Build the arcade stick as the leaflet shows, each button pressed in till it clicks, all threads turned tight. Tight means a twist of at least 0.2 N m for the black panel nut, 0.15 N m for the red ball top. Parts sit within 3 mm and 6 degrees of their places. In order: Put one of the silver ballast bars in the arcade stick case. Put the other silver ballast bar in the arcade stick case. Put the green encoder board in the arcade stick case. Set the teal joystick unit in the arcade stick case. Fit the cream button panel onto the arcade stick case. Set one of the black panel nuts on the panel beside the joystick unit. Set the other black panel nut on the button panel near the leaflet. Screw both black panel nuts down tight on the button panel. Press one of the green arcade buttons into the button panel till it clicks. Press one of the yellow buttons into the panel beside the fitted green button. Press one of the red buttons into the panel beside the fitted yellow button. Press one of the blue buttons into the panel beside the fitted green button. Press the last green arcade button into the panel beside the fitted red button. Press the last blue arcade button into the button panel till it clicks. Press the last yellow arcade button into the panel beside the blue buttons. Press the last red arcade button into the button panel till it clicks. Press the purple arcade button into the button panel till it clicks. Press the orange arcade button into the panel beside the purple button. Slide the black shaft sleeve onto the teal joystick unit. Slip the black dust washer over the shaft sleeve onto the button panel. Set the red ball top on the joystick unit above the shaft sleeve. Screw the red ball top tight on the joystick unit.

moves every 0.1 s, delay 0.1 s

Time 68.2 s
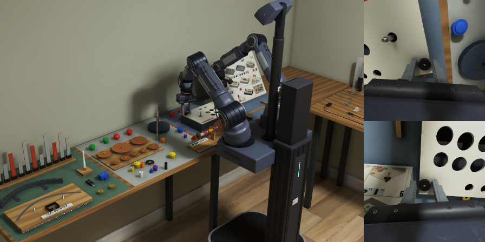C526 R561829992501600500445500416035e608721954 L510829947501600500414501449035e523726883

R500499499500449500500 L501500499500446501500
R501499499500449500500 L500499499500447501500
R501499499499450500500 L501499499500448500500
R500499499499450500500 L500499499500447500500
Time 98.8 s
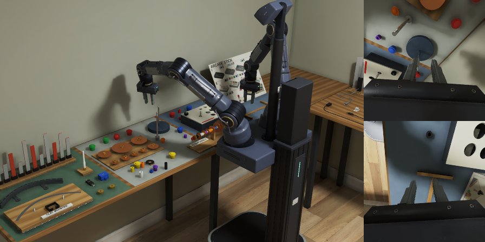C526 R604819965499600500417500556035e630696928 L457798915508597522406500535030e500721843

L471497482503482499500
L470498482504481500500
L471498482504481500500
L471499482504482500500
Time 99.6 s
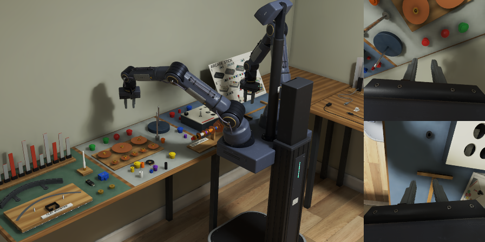C526 R604819965499600500417500556035e630696928 L430797899493594533402500480030e496724835

L469503481504481502500
L469504480503482502500
L469506480503482502500
L468508480503481502500
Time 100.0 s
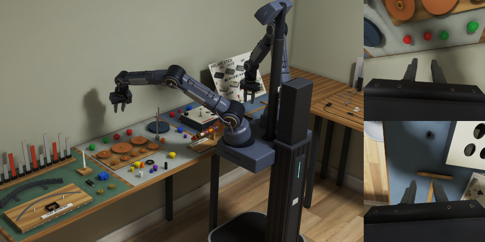C526 R604819965499600500417500556035e630696928 L416799891482592534412500453030e494727834

L469509480503481503500
L469510480503482503500
L468513479503482503500
L467516478503481503500
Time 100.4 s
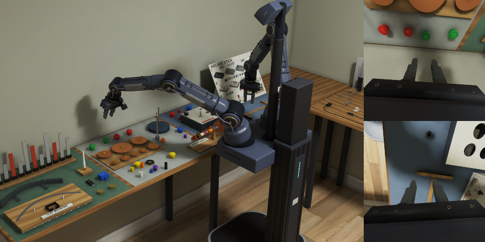C526 R604819965499600500417500556035e630696928 L401804882470590532428500431030e490733834

L468520479502481504500
L470523480502482504500
L472529481502482504500
L476534483502482504500
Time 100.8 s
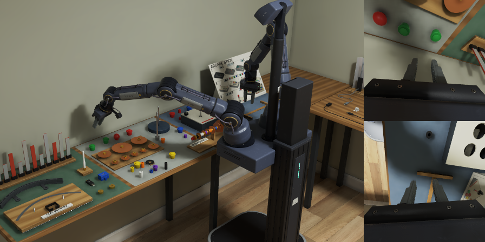C526 R604819965499600500417500556035e630696928 L387814873457587525450500413030e486743836

L483535488501484503500
L492529493500489502500
L498519497500494502500
L501507499
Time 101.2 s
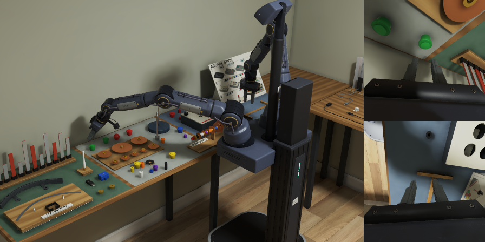C526 R604819965499600500417500556035e630696928 L380828869450585516469500405030e482756839

hold
hold
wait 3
R502500500 L502498500
hold
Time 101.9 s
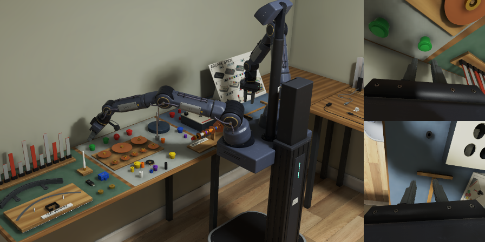C526 R604819965499600500417500556035e630696928 L380830869450585516470500405030e482756840

hold
hold
L500509501
L500520501
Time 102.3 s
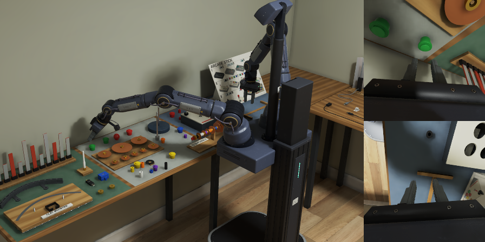C526 R604819965499600500417500556035e630696928 L380830869449585516470500405030e482756840

L500523501
L500517500
L502509500
L502502499
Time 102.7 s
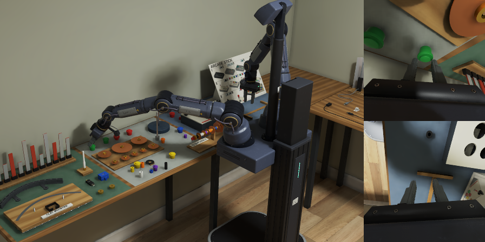C526 R604819965499600500417500556035e630696928 L380839870450585516470500405030e481763841

hold
hold
hold
L501500500500500500488
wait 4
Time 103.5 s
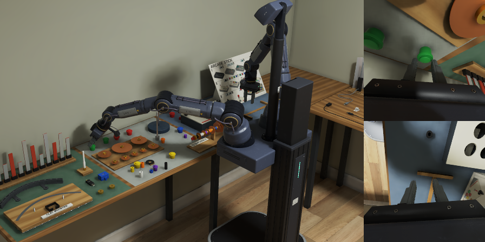C526 R604819965499600500417500556035e630696928 L380839870449585516470500405030e481763841

hold
L502499500
L505489502500501500500
R501499500 L510477505500502500500
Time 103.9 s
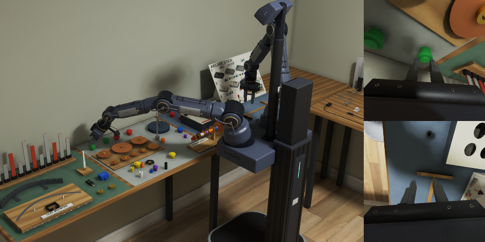C526 R604819965499600500417500556035e630696928 L380839870449585516470500405023e481763841

L522469513500505500500
L536472521500507500500
L543476526500508500500e517451498
L546480527500508499500
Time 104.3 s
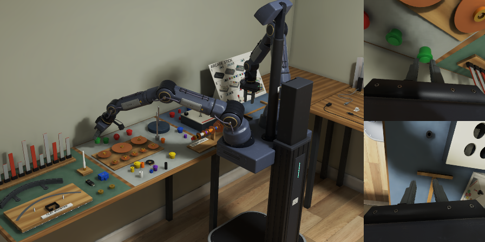C526 R604819965499600500417500556035e630696928 L389828875450585519463500407023e485746840

L547483527500509499500
L547486526500509500500
L548488527500510500500
L548489527500510499500
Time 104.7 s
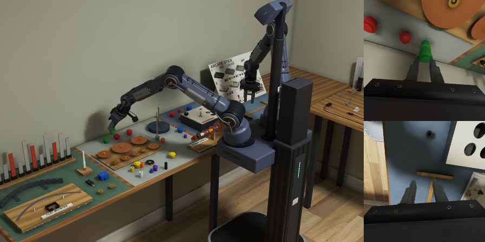C526 R604819965499600500417500556035e630696928 L409821887453585526452500412023e494728840

L549489527500510499500
L548490527500511500500
L547491526500511500500
L548492526500511500500
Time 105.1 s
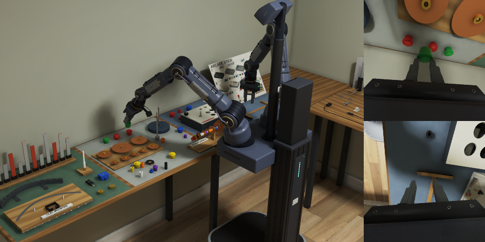C526 R604819965499600500417500556035e630696928 L429817898458585532439500421023e502718842

L548492526500510499500
L549492527500511499500
L550493527500512500500
L549494526500511500500
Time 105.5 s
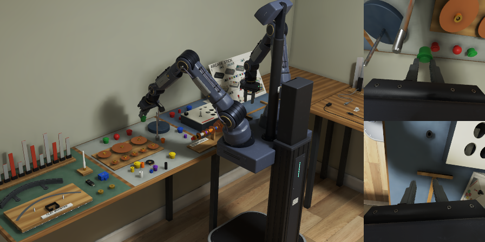C526 R604819965499600500417500556035e630696928 L451814910464585539427500432023e510711844

L549495526500511500500
L548495526500511500500
L548495527500511500500
L548496527500511500500
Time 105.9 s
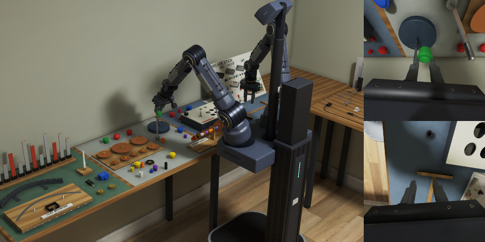C526 R604819965499600500417500556035e630696928 L472811922471585544416500445023e518706848

L549497527500511499500
L549497527501511499500
L550498527500511500500
L549499528500511500500
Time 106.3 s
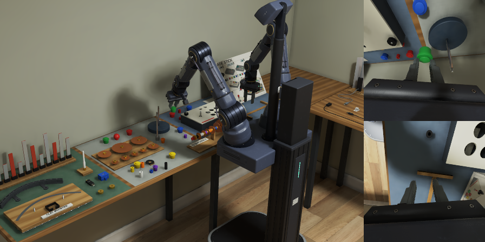C526 R604819965499600500417500556035e630696928 L493810933479585549408500460023e525704854

L548499528500511500500
L547499528501511500500
L547500528501510500500
L548502528500510500500
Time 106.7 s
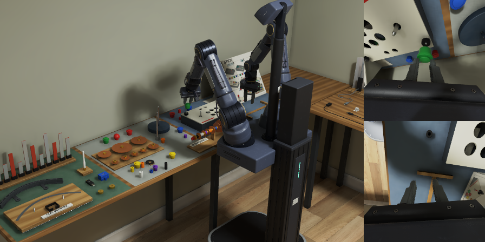C526 R604819965499600500417500556035e630696928 L514810946487585551403500475023e532704862

L547503529500510500500
L546504529500509499500
L546505530500509499500
L544507529501509500500
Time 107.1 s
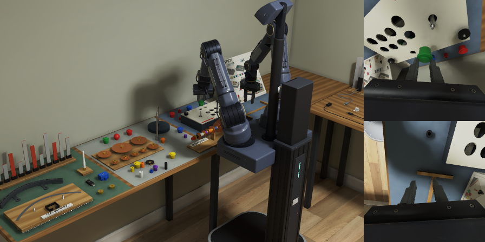C526 R604819965499600500417500556035e630696928 L534812959495585552401500490023e539707872

L542510529501508500500
L537513527500507500500
L525516519500505500500
L513516509501503500500
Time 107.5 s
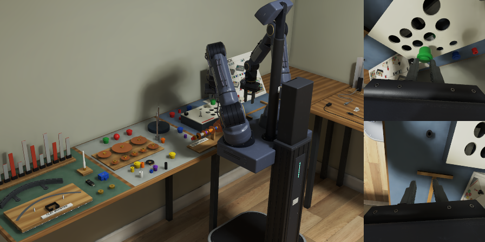C526 R604819965499600500417500556035e630696928 L552816972501585552400500502023e546713883

L505510503
hold
hold
L500499498
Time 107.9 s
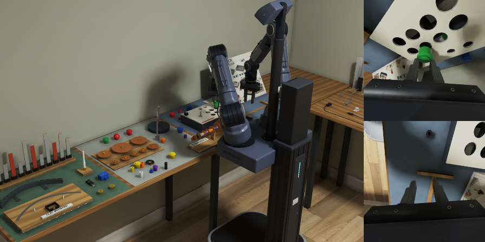C526 R604819965499600500417500556035e630696928 L556821975503585553400500504023e548717887

L500500498
L499501497
L498503496
L499506497
L500508498
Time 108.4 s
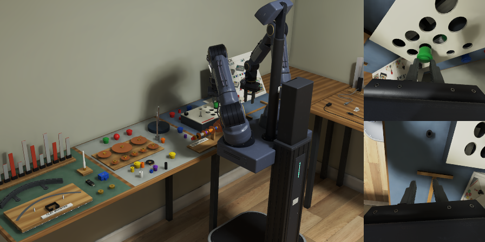C526 R604819965499600499417500556035e630696928 L556822974502585553400500504023e548717887

L500508498
L500509498
L500509498
L500509499
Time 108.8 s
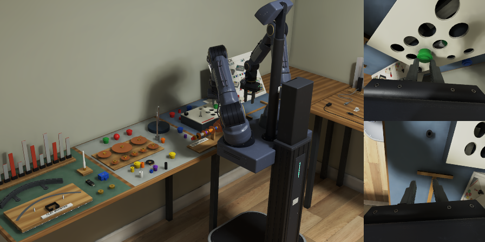C526 R604819965499600500417500556035e630696928 L556826974503585553400500504023e549719889

L500511498
L499513496
L499516495
L499519495
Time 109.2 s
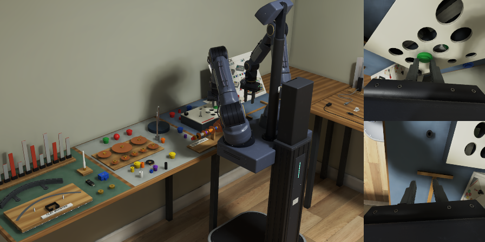C526 R604819965499600500417500556035e630696928 L556828974503584555400500504023e550720891

hold
L499519495496500501500
hold
hold
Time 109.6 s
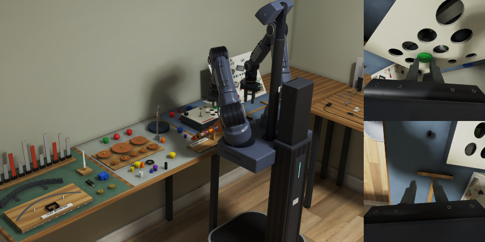C526 R604819965499600500417500556035e630696928 L556828974502583556400500504023e550720891

L499511496496500500510
R499497500 L499505496496500500506
R496486498 L499501497
R494476495 L500499498
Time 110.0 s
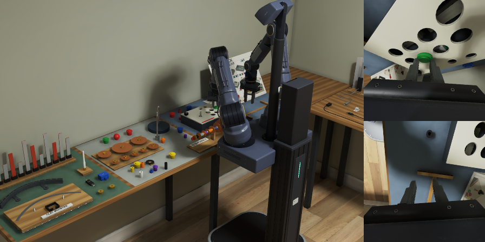C526 R604819965499600500417500556035e630696928 L556828974502584554400500504029e550720891

R497481495 L501498498e492501499
R499492497 Le487502499
hold
Le487503499
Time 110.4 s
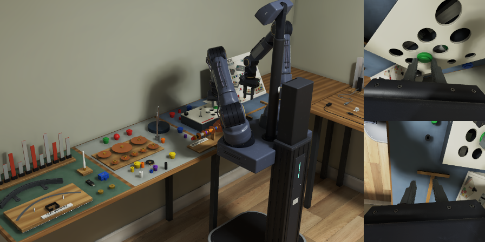C526 R602812964499600500417500556035e635694924 L556828974502585553400500504029e547721890

hold
Le483505498
hold
Re503501503 L499499499e490504499
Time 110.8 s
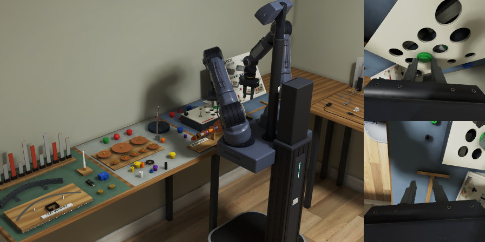C526 R602812964499600500417500556035e635694924 L556828974502585553400500504029e542722890

Re506501505 Le494503500
R500499498501499500494 L499499499
R488487492501495500500e508499497 L496492498
R473473483500491500500 L490483497500498500500
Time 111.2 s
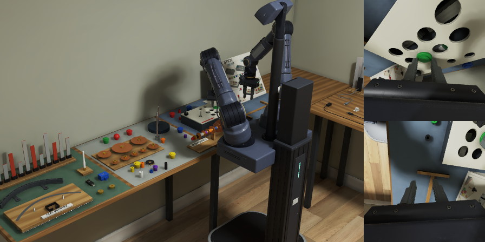C526 R602812964499600500417499556035e636694925 L556828974502585553400500504029e539723889

R462472476500488500500 L476480494499495500500
R456479471500485500500 L461482491499493500500
R453489469500484499500 L450485489499491500500
R453495467500483500500 L447487487499490500500
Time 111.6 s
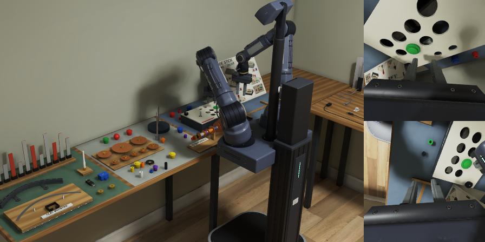C526 R588802956499600500409499541029e638693921 L546821972499585552400500498029e532720883

R455501467500483501500 L448489486499490500500
R456505466500482500500 L448490485499490500500
R456508466500481500500 L447491484498489500500
R457510466500481501500 L446492483498488500500
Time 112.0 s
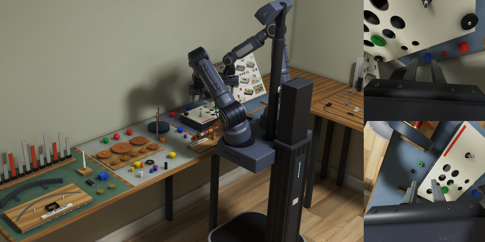C526 R567802942500600500401500516029e625694920 L523816966491586550401500483029e523718875

R459512466500481501500 L447493482499488500500
R462514466500481500500 L449494481499488500500
R463515465499481500500 L448495480498487499500
R463516464499481501500 L448496479498487499500
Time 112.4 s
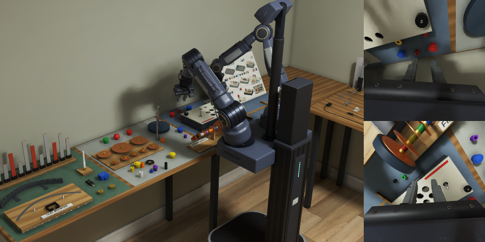C526 R549807927500600501401500487029e608698918 L499813959483587546406500466029e516718868

R464517464500481501500 L449496478499488500500
R466517464500481501500 L451497477499488500500e485506487
R466517463500481500500 L452498475498487500500
R466517461500482500500 L452500474498487499500
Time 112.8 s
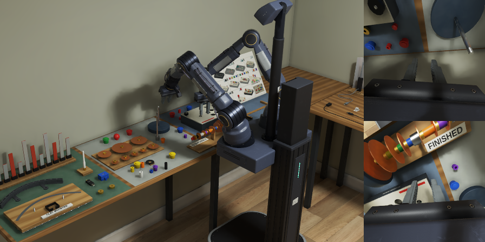C526 R531816910500600500411500455029e589707912 L474812948475589539416500446029e508720860

R467517460500482501500 L453501473499488499500
R467517459500482501500 L453503472499488500500
R468516458500483501500 L455504470499489500500
R470514457500484501500 L457506469499489499500
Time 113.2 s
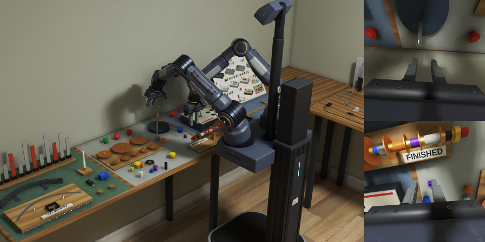C526 R517823894500600500424500435029e578715906 L455813938471590532426500433029e504723857

R471512455500485501500 L459509467499489499500
R472511454500486500500 L461513466499490499500
R473509452500489500500 L465520466499490500500
R475506452500494501500 L471525468499491500500
